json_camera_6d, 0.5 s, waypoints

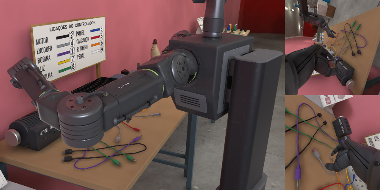R -87 115 1367, -8 82 56, -99 1 -16, 17, tips 13 19 104, 12 60 105, 5 36 62, -8 33 56, -18 33 50. L -325 37 1011, -43 63 64, -70 22 -68, 18, tips 12 -18 104, 13 -60 106, 6 -37 62, -8 -34 55, -18 -33 50. Base. Camera 652, 2 -94 -33
{"right": {"position": [-0.087, 0.115, 1.367], "rotation": [0.140, 0.567, -0.811, -0.987, 0.014, -0.161], "gripper": 0.017, "thumb": [0.013, 0.019, 0.104], "index": [0.012, 0.060, 0.105], "middle": [0.005, 0.036, 0.062], "ring": [-0.008, 0.033, 0.056], "little": [-0.018, 0.033, 0.050]}, "left": {"position": [-0.325, 0.037, 1.011], "rotation": [0.573, 0.742, -0.349, -0.699, 0.220, -0.681], "gripper": 0.018, "thumb": [0.012, -0.018, 0.104], "index": [0.013, -0.060, 0.106], "middle": [0.006, -0.037, 0.062], "ring": [-0.008, -0.034, 0.055], "little": [-0.018, -0.033, 0.050]}, "base": [0.000, 0.000, 0.000]}

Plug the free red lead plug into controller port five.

{"right": {"position": [-0.047, 0.099, 1.403], "rotation": [0.516, 0.525, -0.677, -0.838, 0.146, -0.526], "gripper": 0.017, "thumb": [0.013, 0.018, 0.104], "index": [0.013, 0.060, 0.105], "middle": [0.005, 0.037, 0.063], "ring": [-0.008, 0.033, 0.056], "little": [-0.018, 0.033, 0.050]}, "left": {"position": [-0.325, 0.037, 1.011], "rotation": [0.573, 0.742, -0.349, -0.699, 0.219, -0.681], "gripper": 0.017, "thumb": [0.012, -0.018, 0.104], "index": [0.013, -0.060, 0.106], "middle": [0.006, -0.037, 0.062], "ring": [-0.008, -0.034, 0.055], "little": [-0.018, -0.033, 0.050]}, "base": [0.000, 0.000, 0.000]}
